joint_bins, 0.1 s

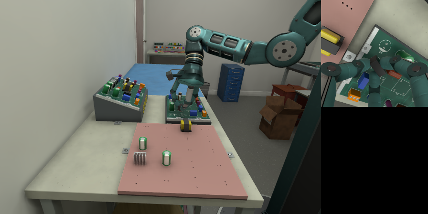R joints 55 18 84 36 -111 64, 361 -298 839, 11 -15 -98, -39 -92 10, 15, tips 0 -16 151, 16 9 152, -12 7 152. Torso joints 735. Base. Camera 696 234 1100, -38 -83 -40, -91 41 3

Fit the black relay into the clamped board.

132 126 130 132 138 153 0 128 128 128 128 128 128 128 128 128 128 128 128 128
